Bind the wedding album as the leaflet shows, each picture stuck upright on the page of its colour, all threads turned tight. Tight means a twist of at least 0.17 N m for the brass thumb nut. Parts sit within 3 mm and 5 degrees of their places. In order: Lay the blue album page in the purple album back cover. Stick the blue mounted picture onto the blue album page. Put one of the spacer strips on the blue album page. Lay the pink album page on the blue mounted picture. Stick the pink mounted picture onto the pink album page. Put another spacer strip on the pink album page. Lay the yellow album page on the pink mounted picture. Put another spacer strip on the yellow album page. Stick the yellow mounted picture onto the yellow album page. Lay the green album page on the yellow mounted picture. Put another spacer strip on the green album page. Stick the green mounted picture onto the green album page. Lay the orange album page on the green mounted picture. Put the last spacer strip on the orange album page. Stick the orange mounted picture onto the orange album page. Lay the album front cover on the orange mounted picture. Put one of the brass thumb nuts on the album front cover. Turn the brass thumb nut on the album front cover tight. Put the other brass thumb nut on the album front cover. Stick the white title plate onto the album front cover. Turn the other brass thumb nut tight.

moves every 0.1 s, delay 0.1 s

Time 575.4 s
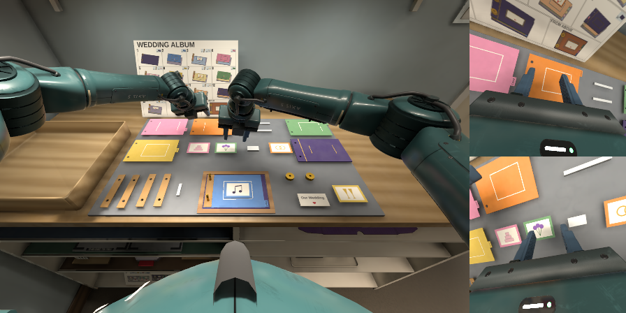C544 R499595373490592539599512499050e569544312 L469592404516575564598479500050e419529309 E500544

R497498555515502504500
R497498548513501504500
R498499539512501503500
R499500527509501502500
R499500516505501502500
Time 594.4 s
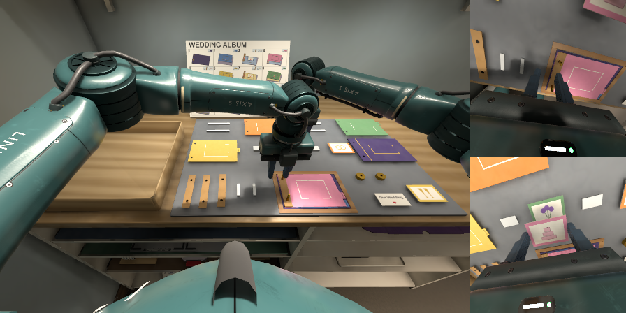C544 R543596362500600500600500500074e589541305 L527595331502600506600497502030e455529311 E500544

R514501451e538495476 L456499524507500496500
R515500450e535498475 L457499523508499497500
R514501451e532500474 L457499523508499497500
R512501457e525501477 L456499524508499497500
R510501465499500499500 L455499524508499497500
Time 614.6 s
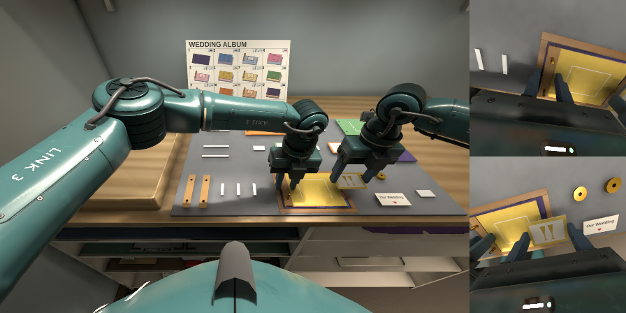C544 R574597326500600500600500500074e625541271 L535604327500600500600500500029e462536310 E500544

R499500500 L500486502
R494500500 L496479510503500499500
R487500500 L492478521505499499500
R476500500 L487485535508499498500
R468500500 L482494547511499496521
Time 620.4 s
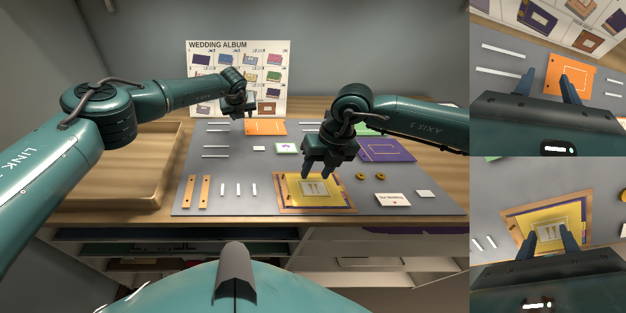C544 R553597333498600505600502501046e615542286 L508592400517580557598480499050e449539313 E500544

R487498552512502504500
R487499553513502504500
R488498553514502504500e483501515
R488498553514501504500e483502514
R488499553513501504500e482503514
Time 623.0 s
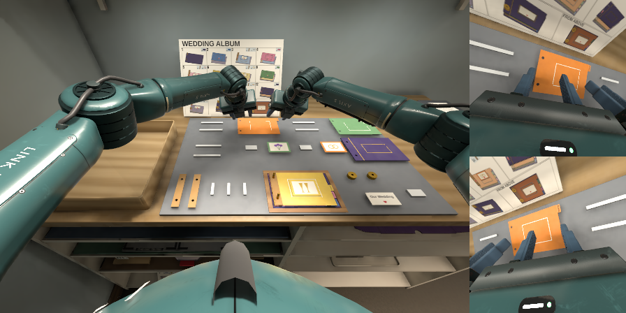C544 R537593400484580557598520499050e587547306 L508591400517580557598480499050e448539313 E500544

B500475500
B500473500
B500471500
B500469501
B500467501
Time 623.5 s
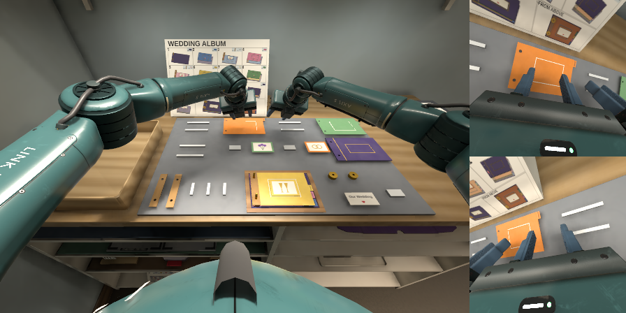C544 R537593400484580557598520499050e586547306 L508591400517580557598480499050e447539313 E500544

B500466500
B500465500
B500464500
B500462500
B500462500
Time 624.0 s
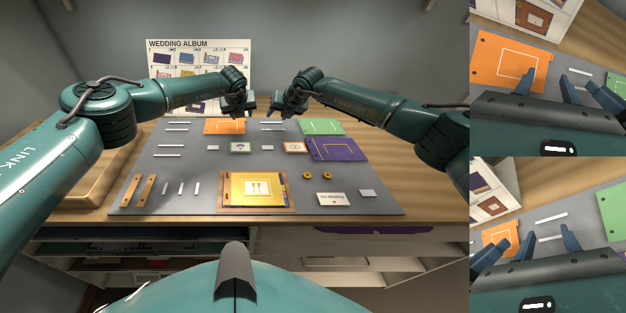C544 R537593400484580557598520499050e586547306 L508591400517580557598480499050e447538313 E500544

B500462500
B500462500
B500462501
B500462501
B500463500
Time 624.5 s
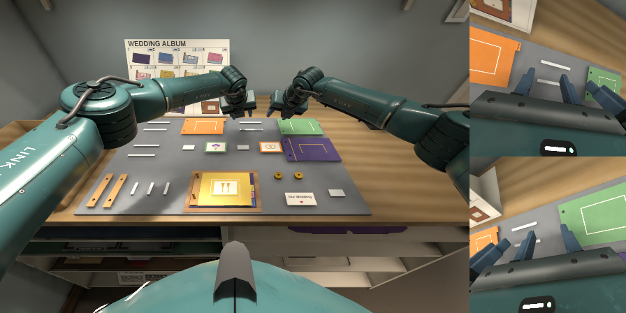C544 R537593400484580557598520499050e586547306 L508591400517580557598480499050e446538313 E500544

B500464500
B500466500
B500467500
B500469500
B500470500
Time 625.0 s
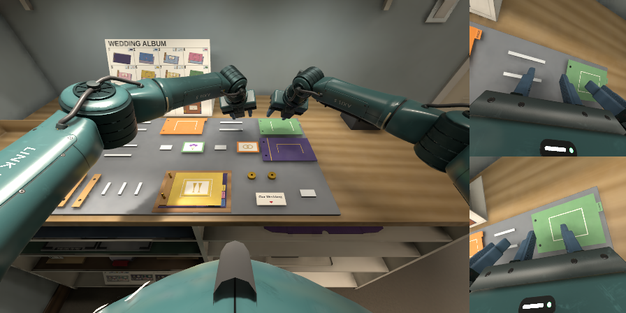C544 R537593400484580557598520499050e586547306 L508591400517580557598480499050e447539313 E500544

B500472500
B500475500
B500478500
B500480500
B500483501
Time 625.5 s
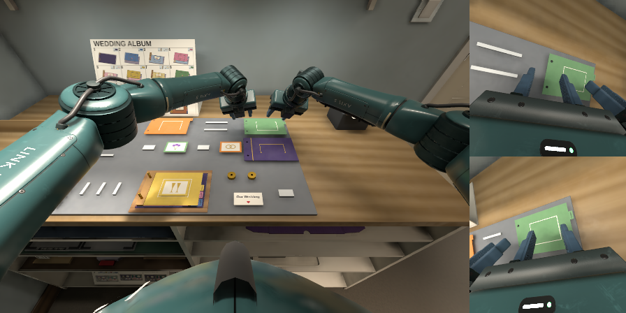C544 R537593400484580557598520499050e587547306 L508591400517580557598480500050e447538313 E500544

B500486501
B500489500
B500491500
B500494500
hold
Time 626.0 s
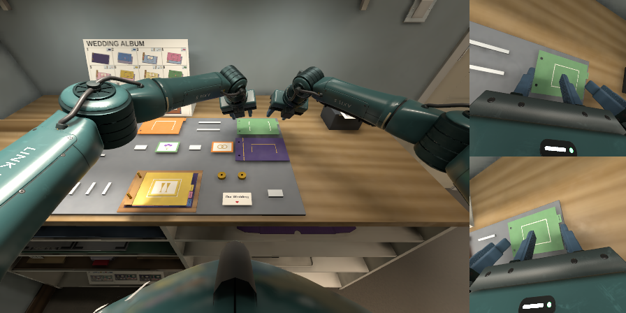C544 R537593400484580557598520499050e587547306 L508591400517580557598480499050e448539313 E500544

hold
hold
hold
hold
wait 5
R498508500 L500509500
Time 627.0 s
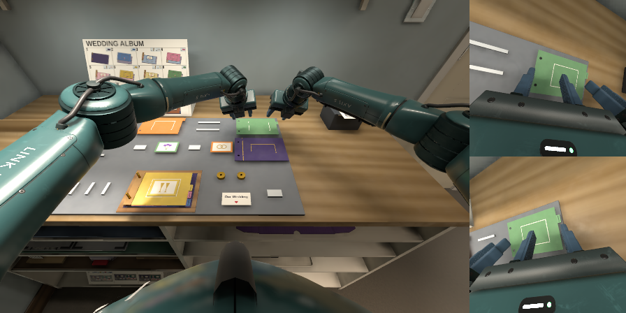C544 R537593400484580557598520499050e588547306 L508591400517580557598480499050e449539313 E500544

R497517501500499500500 L500517501
R497522502 L500521502
R497521501 L501521501
R497516500 L501516500
R498511500 L502510500
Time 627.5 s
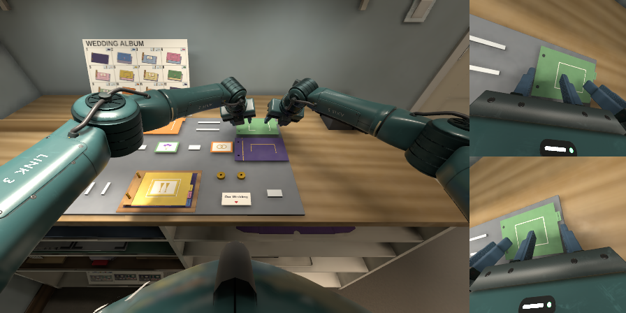C544 R536601400483580557598520500050e586551306 L508600400517580557598479500050e450543313 E500544

R496505500 L503505500
R495501500 L505502500
R495499500 L505500500
R495498500 L506498499
R494492500500499501500 L506492499
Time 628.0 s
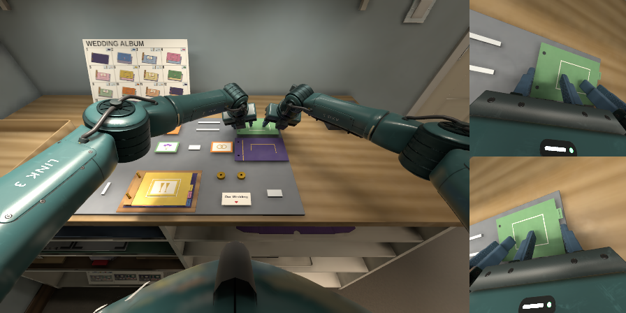C544 R535604401484580557598520500051e584552306 L509603401516580557598480500050e453545312 E500544

R493483498 L505484498
R488473493 L500475492
R481470486 L492470485
R470479475 L482479475
R462492466 L474492466500501498500
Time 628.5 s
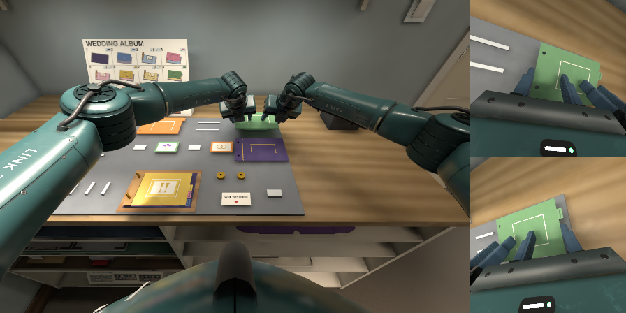C544 R532594398484580557598520500051e586548306 L506593398515580557598481500051e446538313 E500544

R457499462 L469499461
R456500460 L468501459
R456500459 L468501458
R456501459 L468501459e454492482
R455501459 L468500459e457491479
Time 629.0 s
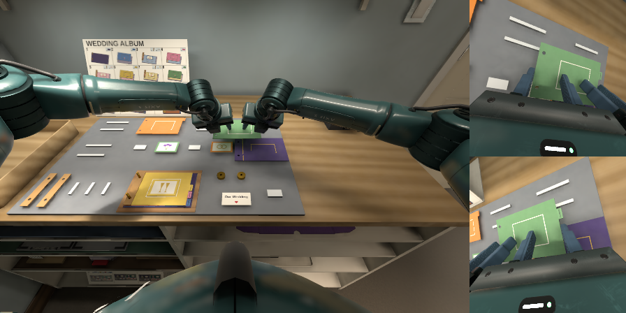C544 R513593378485580558598519499051e585547307 L487592378515580558598481500051e416531308 E500544

R455501459e479500507 L468500459
R455501459e476500507 L468500459
R455500459e473501507 L468501459
R455501458 L468501458
R455501458 L469501459
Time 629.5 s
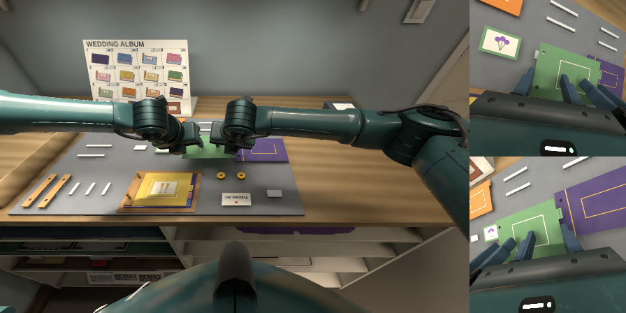C544 R492594356485580558598519499051e574547310 L465593356515580558598481501051e392528294 E500544

R455500459 L469500460
R457500460 L471500461
R462500465 L476500465
R467500471 L481500472
R475500480 L489500481
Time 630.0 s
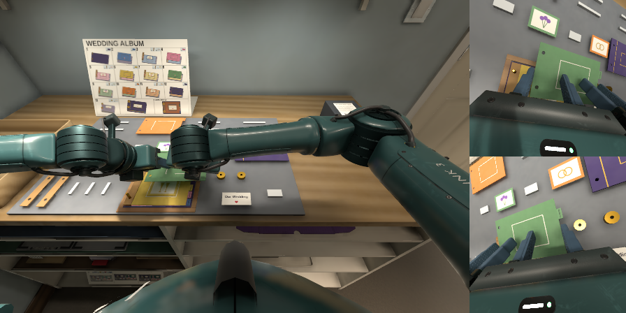C544 R472595336485580558598519499052e555549312 L446593336515580558598482501052e373533270 E500544

R482499487 L497499487
R488499492 L503499493
hold
L507499499
hold
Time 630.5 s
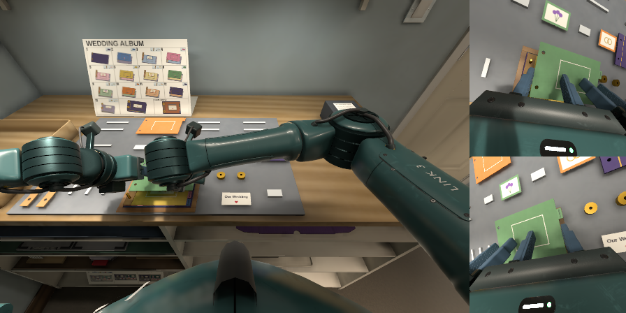C544 R466595330485580558598519499052e548549312 L440593330514580558598482501052e369535261 E500544

L507499499500501497500
hold
hold
R490500494 L504500495500502497500
R485502490 L500502491500503497500
R483503487500500502500 L497503489
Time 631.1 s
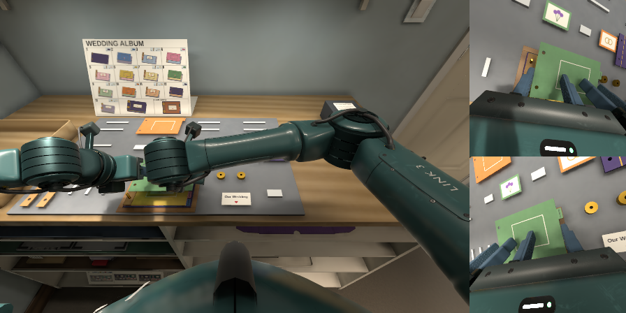C544 R466595329485580558598519499052e548549312 L439594329514581557598482501052e368536259 E500544

R483503487 L496503489500503497500
R486503491 L500504491
R490503495500499503500 L504505495
R493504498 L506505498500502498500
R493504498 L507504499
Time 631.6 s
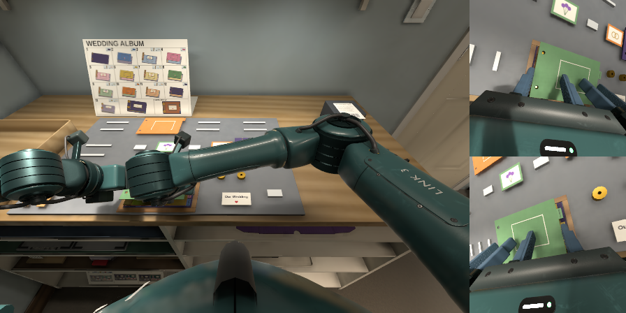C544 R462597325486580558598518498052e542551311 L435596325516580557598481500052e366538252 E500544

R493503498 L507503498
R493502498 L507503498
hold
R494500498
hold
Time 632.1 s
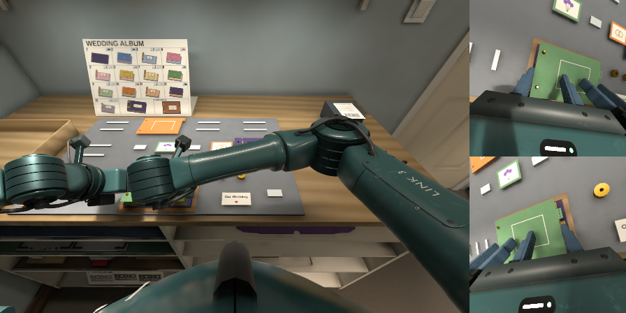C544 R461599325486580558598518498052e542552310 L435598325515581557598482500052e366539252 E500544

hold
hold
R494502499 L507503499
R495505499 L506506499
R498504499 L503505499
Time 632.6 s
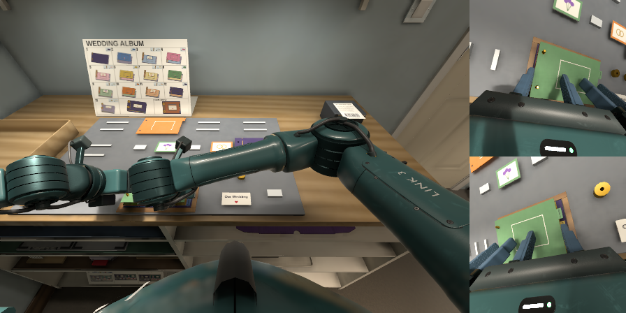C544 R461601325486580558598518498051e542552310 L435599325515581557598482499051e366539252 E500544

R501501499 L500502499
R503500499 L497501499
R505499500 L495499499
R504494500 L497493500
R502487502e503490502 L498487501
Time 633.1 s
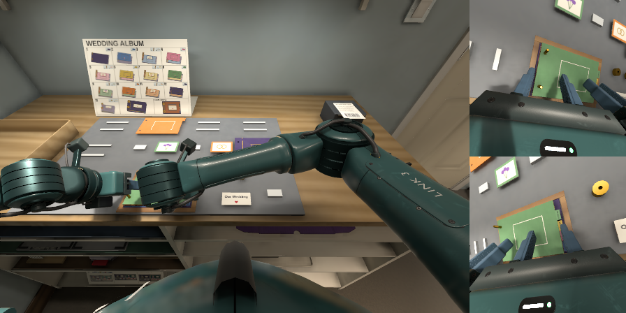C544 R463601325484580558598521499050e545553311 L434599325518580557598480498050e365540249 E500544

R504480510 L493481500498500500500
R507478520 L485479500495500501500
R511486534501500500500 L469488502491501503500
R514495543502500500500 L455500503487501505481
R516499547 L449504502485501505500
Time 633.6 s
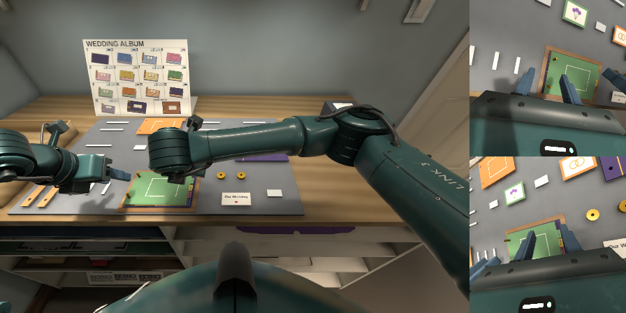C544 R467592336484580558598520499050e549548312 L423592326515586548598483499050e365540244 E500544

R516500548502500500500 L448504501484502505500
R516501548 L449504501484502505500
R516501547502501500500 L449504501484501506500
R516501547 L449503502485501506500
R516500547502500501500e505497501 L450503501485501506500e503492516
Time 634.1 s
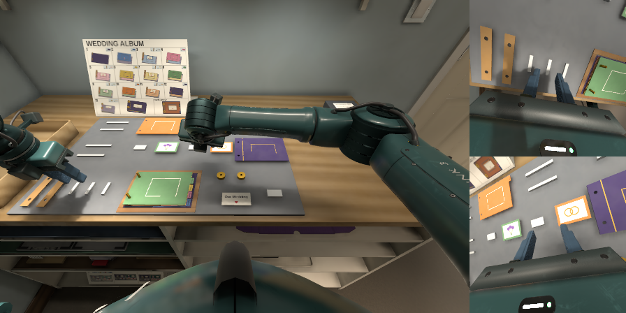C544 R476593363484578561598520499050e557548312 L394594327507598520600492500031e365539244 E500544

R516500547 L457502501487501505500e503491516
R516500547502500500500 L465501502490501504500e503493515
R515501545 L476502501493500503500e503495512
R515501544502500500500 L485501500496500502500
R513501538
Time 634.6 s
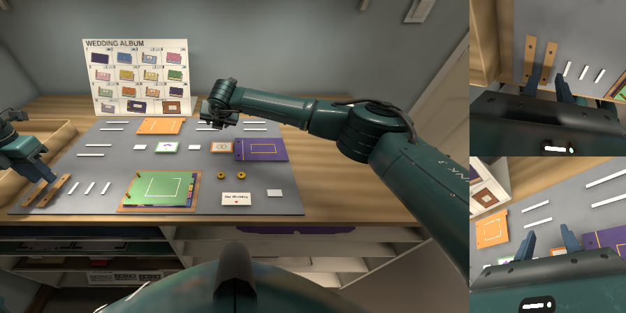C544 R485592389484576563598520500050e556547312 L375594327501600501600499500031e366535252 E500544

R510500530 L498500500499500501500
R505500520501500500500
R503500511
R501500505
hold
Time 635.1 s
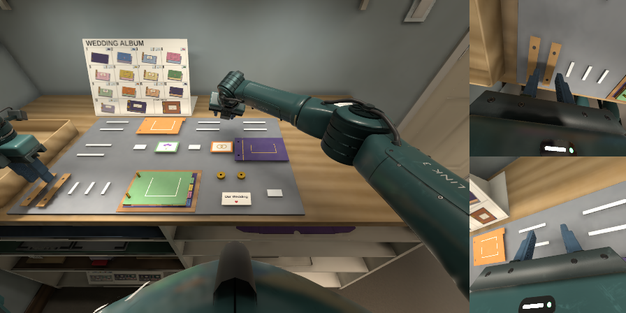C544 R489592402485575564598520500050e549548312 L374594328500600500600500499031e366535253 E500544

hold
hold
L502507500
L503514500
L503517500
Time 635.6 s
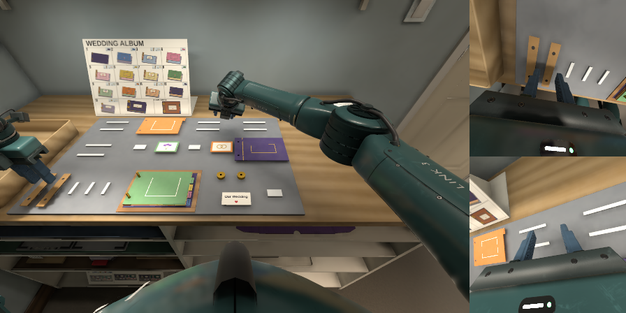C544 R489592402484575564598520500050e549548312 L375597328500600499600500500031e366535253 E500544

L503517500
L502515500
L501511500
L500506500
hold
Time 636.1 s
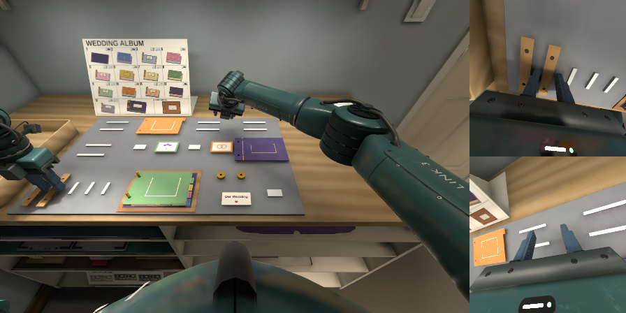C544 R489592402484575564598520500050e549548312 L376604328500600499600500500031e367536254 E500544

hold
L500500500501500500482
hold
L500500500500500500500
hold
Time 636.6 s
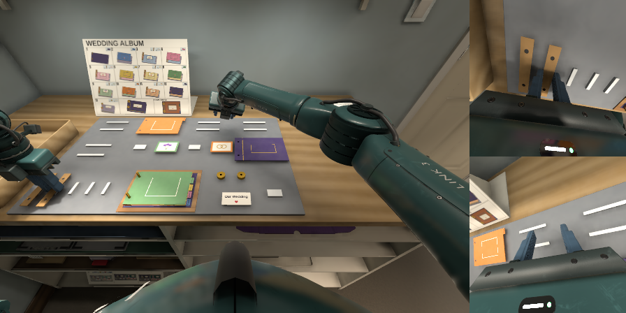C544 R489592402484575564598520500050e549548312 L376605328500600500600500499019e367536254 E500544

hold
hold
L500494500
L502486501
L509477501
L519473501
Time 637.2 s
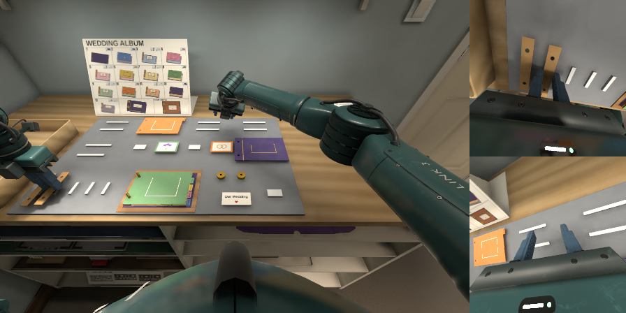C544 R489592402484575564598520500050e549548312 L376602328500600500600500499019e367536254 E500544

L533482501
L546494502
L552500502e506491518
L553501502e508490522
L552501502e509491523
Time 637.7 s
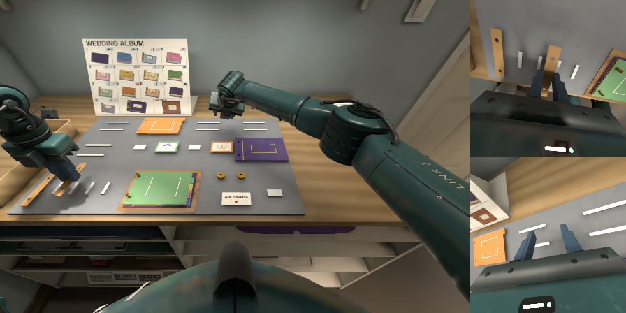C544 R489592402484575564598520500050e549548312 L396594328500600500600500499019e368533259 E500544

L550501502e511492525
L544500502e511494523
L536500501e511494520
L525501501
L514500501
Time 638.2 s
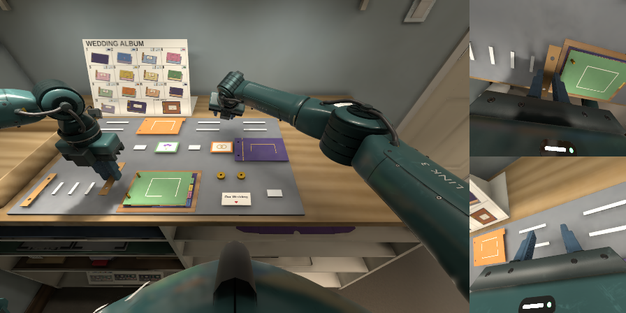C544 R489593402484575564598520500050e549548312 L421595329500600500600500500019e374529272 E500544

R500500500 L506500500
L502500500
hold
hold
hold
L507503498
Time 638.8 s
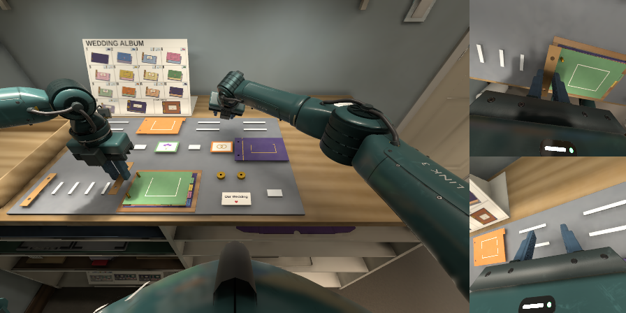C544 R489592402484575564598520500050e549548312 L425594329500600500600500499019e376528274 E500544

L513506497
L514507497
L511506498
L506506499500499500500
L502506499
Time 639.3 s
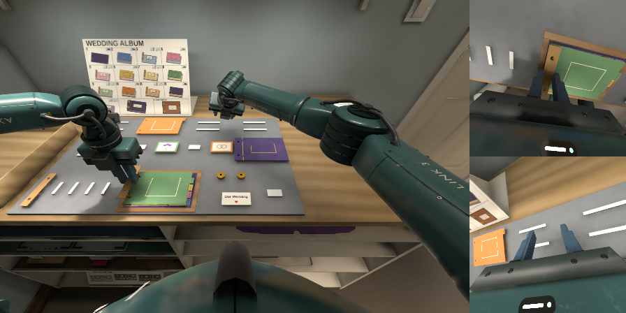C544 R489592402484575564598520500050e549548312 L431597328500600500600500500019e377528277 E500544

L500506500
L500505500
hold
hold
hold
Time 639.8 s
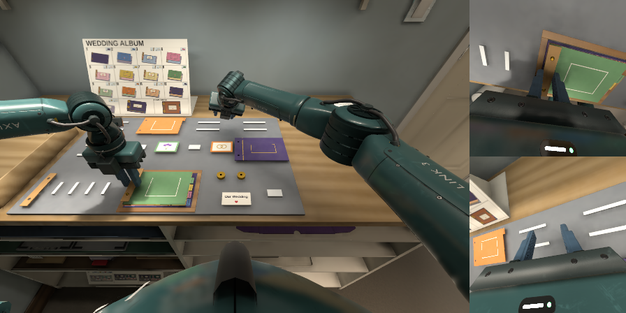C544 R489592402484575564598520500050e549548312 L431600328500600499600500500019e378529278 E500544

L500502500
L500505500
L500506500
L500505500500500500510
L500503500
hold
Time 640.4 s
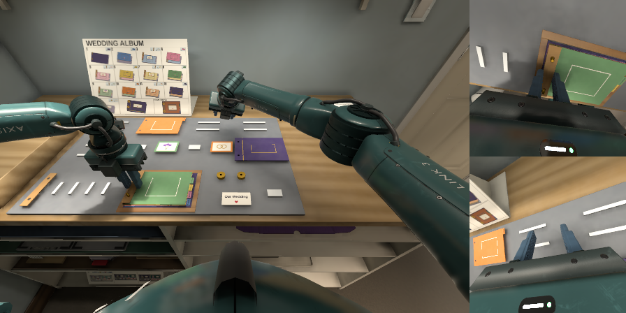C544 R489592402484575564598520500050e549548312 L431602328500600500600500500019e378530278 E500544

hold
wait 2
L500499500
L500494500
L500488501
L502482508
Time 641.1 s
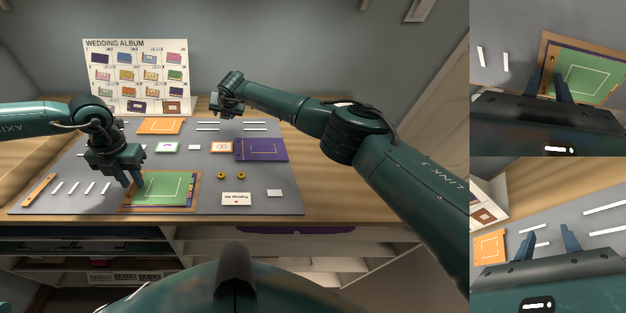C544 R489592402484575564598520500050e549548312 L431600328500600500600500500029e378529278 E500544

L504479518
L508487532e517490521
L511497542500500500540e525492529
L512501546500500500540
L512501546501500500540
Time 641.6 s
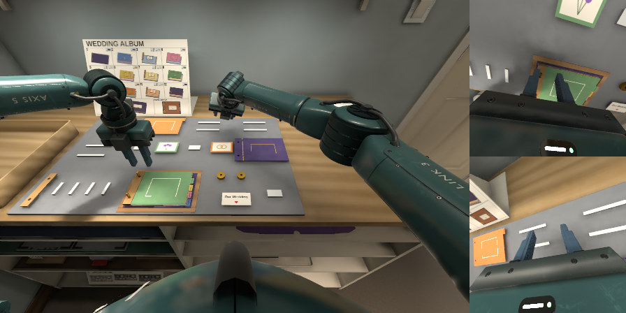C544 R489593402484575564598520500050e549548312 L435594343500600499600500500036e385525286 E500544

L511501545501500500540
L510501543501500501537
L510501538
L508501530
L505501520
